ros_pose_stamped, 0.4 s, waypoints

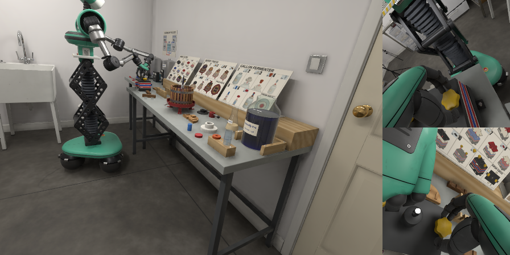R 464 -72 907, 1 0 -100, 98 -19 0, 41, tips 15 19 124, 24 74 125, 6 75 126, -10 43 56, -22 41 51. L 466 60 905, -1 -2 -100, 99 16 -1, 41, tips 17 -18 124, 24 -75 126, 6 -74 125, -10 -42 57, -22 -41 51. Base. Camera -156 -1998 1184, 50 79 -35, 86 -50 10
right_pose: {position: {x: 0.4643, y: -0.0717, z: 0.9067}, orientation: {x: 0.773, y: 0.635, z: 0.004, w: 0.000}}
right_gripper: {position: 0.0409}
right_thumb: {thumb_x: 0.0148, thumb_y: 0.0187, thumb_z: 0.1245}
right_index: {index_x: 0.0239, index_y: 0.0739, index_z: 0.1254}
right_middle: {middle_x: 0.0062, middle_y: 0.0751, middle_z: 0.1261}
right_ring: {ring_x: -0.0099, ring_y: 0.0426, ring_z: 0.0564}
right_little: {little_x: -0.0215, little_y: 0.0409, little_z: 0.0511}
left_pose: {position: {x: 0.4656, y: 0.0599, z: 0.9048}, orientation: {x: 0.646, y: 0.763, z: -0.009, w: 0.003}}
left_gripper: {position: 0.0407}
left_thumb: {thumb_x: 0.0173, thumb_y: -0.0184, thumb_z: 0.1244}
left_index: {index_x: 0.0242, index_y: -0.0747, index_z: 0.1257}
left_middle: {middle_x: 0.0062, middle_y: -0.0735, middle_z: 0.1252}
left_ring: {ring_x: -0.0100, ring_y: -0.0417, ring_z: 0.0568}
left_little: {little_x: -0.0216, little_y: -0.0408, little_z: 0.0515}
base: {forward: 0.0000, left: 0.0000, turn_left: 0.000}

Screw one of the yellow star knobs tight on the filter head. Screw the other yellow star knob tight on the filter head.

right_pose: {position: {x: 0.4633, y: -0.0722, z: 0.9072}, orientation: {x: 0.512, y: 0.859, z: 0.001, w: 0.000}}
right_gripper: {position: 0.0475}
right_thumb: {thumb_x: 0.0148, thumb_y: 0.0155, thumb_z: 0.1244}
right_index: {index_x: 0.0238, index_y: 0.0779, index_z: 0.1253}
right_middle: {middle_x: 0.0061, middle_y: 0.0789, middle_z: 0.1254}
right_ring: {ring_x: -0.0098, ring_y: 0.0411, ring_z: 0.0626}
right_little: {little_x: -0.0207, little_y: 0.0395, little_z: 0.0587}
left_pose: {position: {x: 0.4662, y: 0.0619, z: 0.9060}, orientation: {x: 0.312, y: 0.950, z: -0.005, w: 0.001}}
left_gripper: {position: 0.0470}
left_thumb: {thumb_x: 0.0154, thumb_y: -0.0160, thumb_z: 0.1243}
left_index: {index_x: 0.0241, index_y: -0.0779, index_z: 0.1256}
left_middle: {middle_x: 0.0062, middle_y: -0.0776, middle_z: 0.1252}
left_ring: {ring_x: -0.0099, ring_y: -0.0401, ring_z: 0.0635}
left_little: {little_x: -0.0216, little_y: -0.0391, little_z: 0.0574}
